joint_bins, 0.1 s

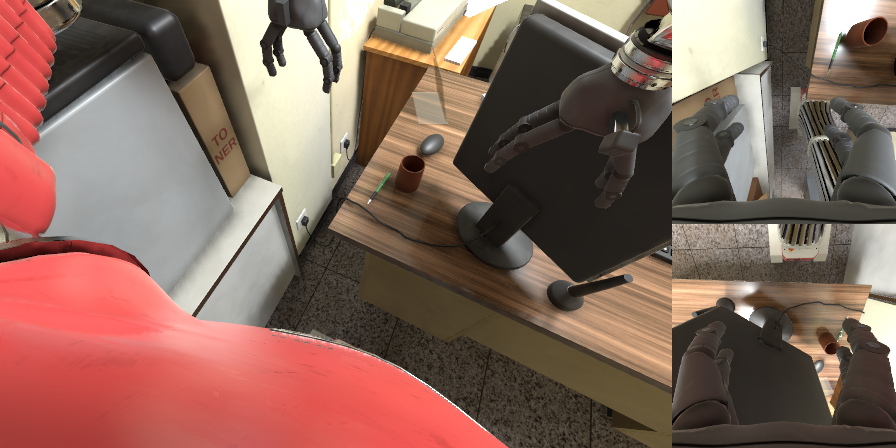R joints 91 36 -82 108 93 -98 -18, 453 -128 366, 0 0 -100, 0 100 0, 126, tips 18 -74 147, 18 74 147, -18 74 147, -18 -74 147. L joints 93 51 -88 90 -88 94 -51, 541 315 348, -1 0 -100, -1 -100 0, 102, tips 18 59 147, 18 -59 147, -18 -59 147, -18 59 147. Torso joints 581. Camera 76 29 689, 46 21 -86, 42 -91 0

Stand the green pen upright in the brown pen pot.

128 128 128 128 128 128 128 255 128 128 128 128 128 128 128 128 128 128 128 128 124 122 127 125 126 123 130 178 128 127 128 128 131 128 128 131 128 128 126 128 128
